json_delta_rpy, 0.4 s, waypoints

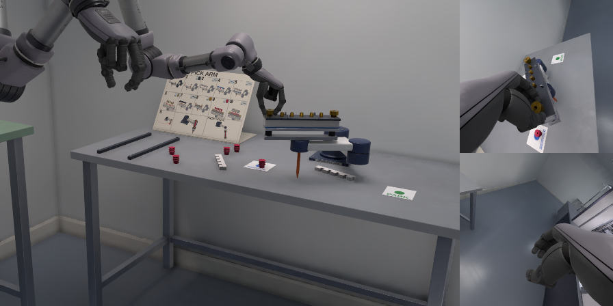R 480 -321 408, 0 1 -100, 100 -1 0, 32, tips 15 23 124, 23 71 125, 5 71 125, -11 40 66, -27 37 59. L 489 399 232, -1 0 -100, -75 -66 1, 19, tips 16 -30 123, 22 -63 124, 5 -65 125, -11 -40 61, -27 -38 55. Base. Camera 1105 -1107 564, -43 86 -28, 89 45 3

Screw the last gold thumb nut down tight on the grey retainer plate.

{"right": {"position": {"x": 0.0, "y": 0.3, "z": -0.1}, "rotation": {"roll": -0.1, "pitch": 0.0, "yaw": 0.0}, "thumb": {"thumb_x": 0.1, "thumb_y": -0.6, "thumb_z": 0.0}, "index": {"index_x": 0.1, "index_y": -0.7, "index_z": 0.0}, "middle": {"middle_x": 0.0, "middle_y": 0.3, "middle_z": 0.0}, "ring": {"ring_x": -0.3, "ring_y": 0.6, "ring_z": -0.6}, "little": {"little_x": -0.1, "little_y": 0.2, "little_z": -0.1}}, "left": {"position": {"x": -1.8, "y": 0.0, "z": -0.2}, "rotation": {"roll": -0.4, "pitch": -0.5, "yaw": -47.0}, "grip": 0.04, "thumb": {"thumb_x": 0.1, "thumb_y": -17.1, "thumb_z": -5.0}, "index": {"index_x": -1.0, "index_y": 6.8, "index_z": -2.1}, "middle": {"middle_x": 0.0, "middle_y": 9.9, "middle_z": -3.9}, "ring": {"ring_x": 0.0, "ring_y": -1.0, "ring_z": -3.7}, "little": {"little_x": 0.0, "little_y": -1.0, "little_z": -2.0}}}
